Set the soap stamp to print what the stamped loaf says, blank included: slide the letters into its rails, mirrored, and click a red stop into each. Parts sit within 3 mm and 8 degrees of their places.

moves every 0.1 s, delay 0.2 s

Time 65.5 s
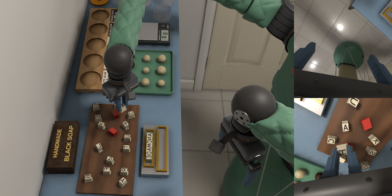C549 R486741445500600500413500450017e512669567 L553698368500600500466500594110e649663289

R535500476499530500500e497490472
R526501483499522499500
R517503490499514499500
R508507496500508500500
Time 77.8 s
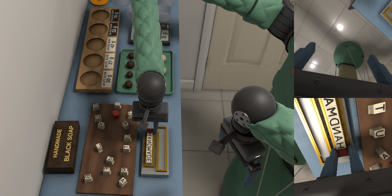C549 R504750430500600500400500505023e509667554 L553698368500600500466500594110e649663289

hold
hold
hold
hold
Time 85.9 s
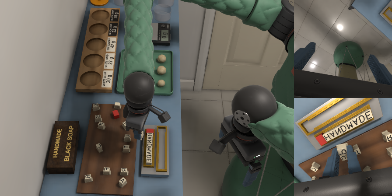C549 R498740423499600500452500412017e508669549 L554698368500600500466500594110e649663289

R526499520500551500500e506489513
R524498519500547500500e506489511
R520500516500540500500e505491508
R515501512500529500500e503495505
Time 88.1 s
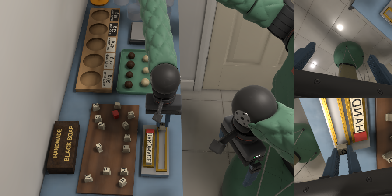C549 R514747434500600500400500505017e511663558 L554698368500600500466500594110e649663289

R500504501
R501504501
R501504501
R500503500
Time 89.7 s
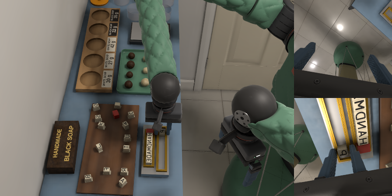C549 R514751429500600500400500505028e510665552 L553698368500600500466500594110e649663289

hold
hold
R501488501e501496498
R500479501e503492500
R498481502499495500500e502496501
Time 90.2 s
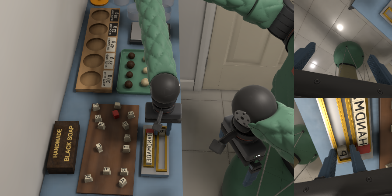C549 R514749429500600500400500505028e510664552 L553698368500600500466500594110e649663289

R495490503500487500500
R488495505500476500500
R483498505500466500500
R479499506500459500500e494519505
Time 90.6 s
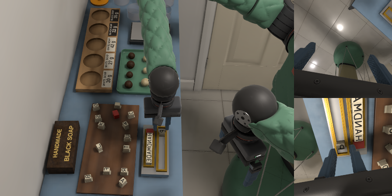C549 R511744430500600500401500486028e511664554 L554698368500600500466500594110e649663289

R478499507500455500500e495517504
R477498508500453500500e496516505
R477498507499452501500e496517504
R477499507500452501500e496516504
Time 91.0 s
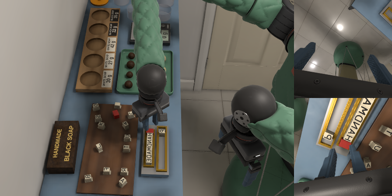C549 R502744433500600500429500430028e509670558 L553698368500600500466500594110e649663289

R476499508500452500500e496516502
R477499507500452500500e496516502
R477499507500453500500e496515501
R479499507500456501500e496514499
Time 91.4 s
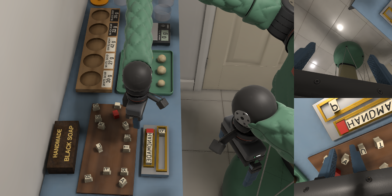C549 R492744436500600500491500400028e509675561 L554698368500600500466500594110e649663289

R481500506500461500500e496514498
R486506505500471500500e496514497
R492511503500481500500e497511498
R497509502500491501500e497509496
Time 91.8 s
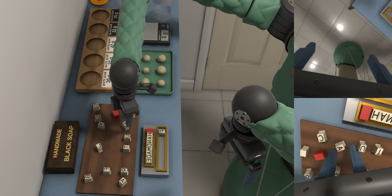C549 R484745438501600500542500409028e508679562 L554698368500600500466500594110e649663289

Re498505497
hold
R500498502500500500500
R500499501
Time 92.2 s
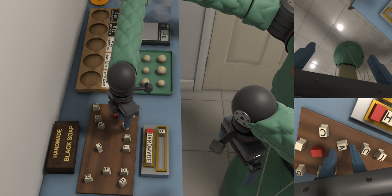C549 R483748438500600500553500415028e507681562 L554698368500600500466500594110e649663289

R500500501
R501504502
R501509502
R501511502
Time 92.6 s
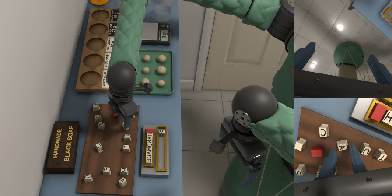C549 R482749439500600500553500415028e507682562 L554698368500600500466500594110e649663289

R500509502
R500505501
hold
R501499501
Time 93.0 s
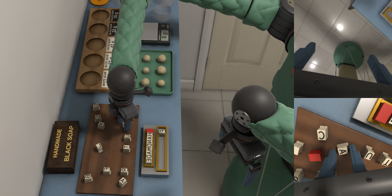C549 R482753439500600500553500415028e507684562 L553698368500600500466500594110e649663289

R501498502499500500472
hold
hold
hold
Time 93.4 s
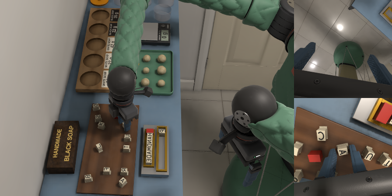C549 R482753439500600499553500415017e507684563 L554698368500600500466500594110e649663289

hold
hold
R501486501
R501474501
R503470500500505500500e501489494
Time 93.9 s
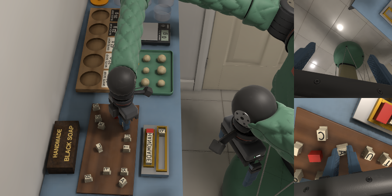C549 R483753439500600500553500415017e507683563 L553698368500600500466500594110e649663289

R507475500500513500500e502486495
R513483500500524500500
R518490499500534500500
R522495499500541499500
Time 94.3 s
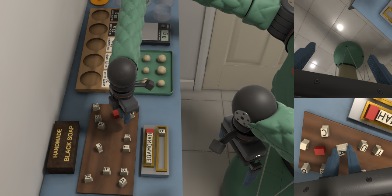C549 R484742438500600500541500409017e509677563 L554698368500600500466500594110e649663289

R523498499500545499500e501491494
R524499499500547500500e502488495
R525498498500547500500e501490492
R525498498500547500500e501491493
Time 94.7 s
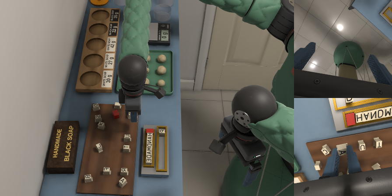C549 R493741437500600500481500402017e510672562 L553698368500600500466500594110e649663289

R525499499500548499500e502488493
R524499499500548499500
R524498498500548500500
R522499499500544500500
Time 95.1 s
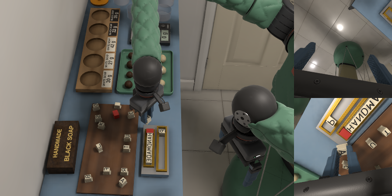C549 R504741436500600500422500437017e511666561 L554698368500600500466500594110e649663289

R520499499499538500500e502490493
R515501500500528500500
R510503500500519500500
R505507500500509500500
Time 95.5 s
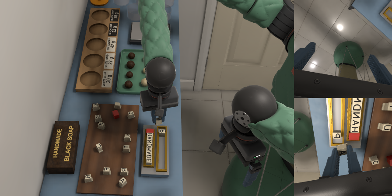C549 R511741435500600500401500487017e512662559 L554698368500600500466500594110e649663289

R502509501
hold
hold
hold
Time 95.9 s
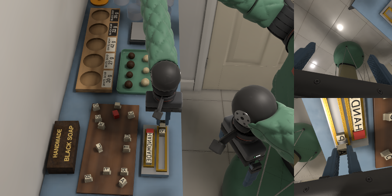C549 R514744434500600500400500505017e512662558 L553698368500600500466500594110e649663289

R501499501
hold
hold
R500500502
